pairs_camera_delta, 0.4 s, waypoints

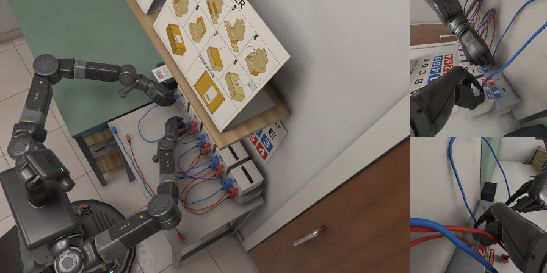R -94 -46 1664, 64 -13 76, -51 -80 30, 5, tips 15 33 124, 16 62 126, 7 45 65, -10 42 58, -22 42 53. L -144 -170 1627, 65 -8 75, -49 -80 34, 5, tips 15 -34 124, 15 -63 125, 6 -44 65, -10 -43 58, -21 -41 53. Base. Camera 1544, 8 -41 -91

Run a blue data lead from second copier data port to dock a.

R: position x=+8 y=-3 z=+2 rotation rx=+0.0 ry=+0.0 rz=-0.2 grip=-5 thumb thumb_x=+0 thumb_y=+5 thumb_z=-1 index index_x=+1 index_y=-8 index_z=-2 middle middle_x=+0 middle_y=+0 middle_z=-1 little little_x=+0 little_y=+0 little_z=+0 | L: position x=+8 y=-3 z=+2 rotation rx=-0.3 ry=-0.1 rz=+0.2 grip=-5 thumb thumb_x=+1 thumb_y=-6 thumb_z=-2 index index_x=+1 index_y=+6 index_z=-1 middle middle_x=+0 middle_y=+0 middle_z=+0 ring ring_x=+0 ring_y=+0 ring_z=-1 little little_x=+0 little_y=+0 little_z=+0 | base forward=+0 left=+0 turn_left=+0.0
